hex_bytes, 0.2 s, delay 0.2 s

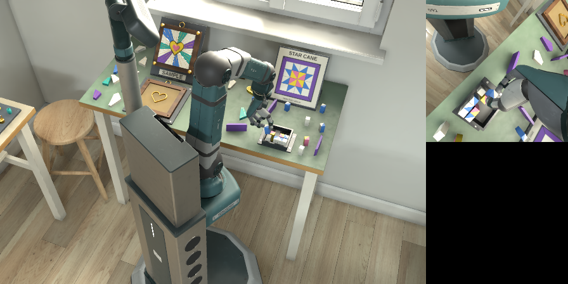R 194 1264 1187, 58 79 -19, -74 61 28, 1, tips 20 34 124, 18 59 109, 6 40 64. Base. Camera 2108, 0 75 66, 100 0 0

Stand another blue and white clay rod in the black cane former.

8027DC86A800800800FFF800800800800800800800800800800800800
